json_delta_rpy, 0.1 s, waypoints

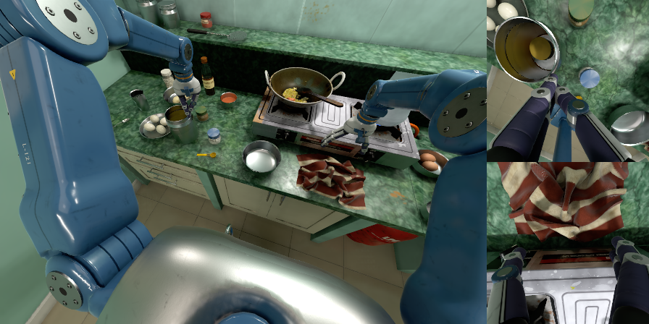R 660 -226 941, 0 0 -100, 0 100 0, 126, tips 0 -75 146, 12 74 147, -12 74 147. L 606 397 1006, 4 8 -100, 51 -86 -5, 0, tips 0 -20 143, 12 -24 158, -12 -23 158. Camera 146 21 1465, 51 18 -84, 32 -95 -1

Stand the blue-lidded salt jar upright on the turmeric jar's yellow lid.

{"right": {"position": {"x": 0.6, "y": 1.3, "z": 0.6}, "rotation": {"roll": 0.0, "pitch": -0.1, "yaw": 0.0}}, "left": {"position": {"x": -1.9, "y": -32.4, "z": -26.7}, "rotation": {"roll": -1.9, "pitch": 2.7, "yaw": 6.3}, "thumb": {"thumb_x": 0.0, "thumb_y": -18.2, "thumb_z": -15.9}, "index": {"index_x": 0.0, "index_y": 9.5, "index_z": -1.0}, "middle": {"middle_x": 0.0, "middle_y": 6.7, "middle_z": -1.0}}}
